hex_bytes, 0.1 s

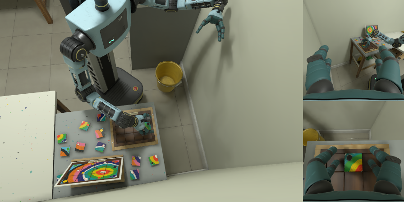R 51 1114 287, 60 79 9, 15 0 -99, 75, tips 19 -46 131, 19 45 131, -19 45 131, -19 -45 131. L 372 809 725, -31 23 -92, -95 -9 30, 112, tips 19 66 131, 19 -66 131, -19 -66 131, -19 66 131. Base. Camera 1939, 6 93 37, 100 -6 0

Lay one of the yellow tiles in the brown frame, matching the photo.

7C97EE7687E47FE821540800800800800800800800800800800800800800800800800800800000800800800800800800800800800800800800800800800
